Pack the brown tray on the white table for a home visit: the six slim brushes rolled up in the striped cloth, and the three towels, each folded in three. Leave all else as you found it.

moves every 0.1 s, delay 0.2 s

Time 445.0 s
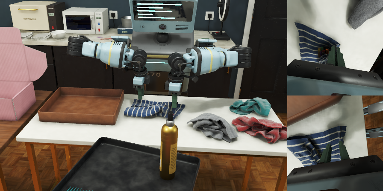C525 R500659583503599510523489597024e423594590 L539653546500600500477500403003e614599564

R488488477496500501500
R490489479496500501500
R491490482496500501500
R493492486497500501503
R495495490498500501500
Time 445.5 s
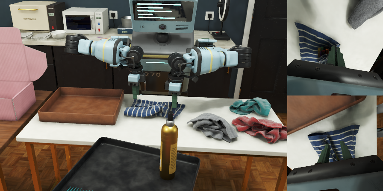C525 R494653571501600503523496597032e420593593 L539653546500600500477500403003e614599564

R497497494e501497501
Re501497501
hold
hold
hold
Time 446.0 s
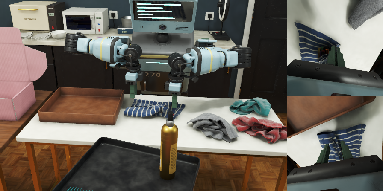C525 R492650566500600500523500597035e419592594 L539653546500600500477500403003e614599564

R501503500
R502506499
R502510498
R502513497500500500497
R502515496
R503516497
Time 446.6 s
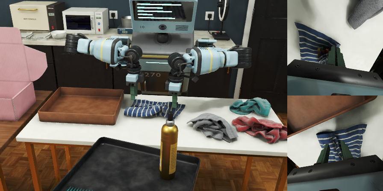C525 R492652566500600500523500597035e420593593 L539653546500600500477500403003e614599564

R502514498
R501512499e501503498
R501510499e500501499
R500508500
R500505500
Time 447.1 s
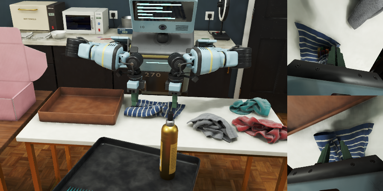C525 R493660564500600500523500597032e421596590 L539653546500600500477500403003e614599564

R500504500
hold
hold
hold
R500500500500500500497
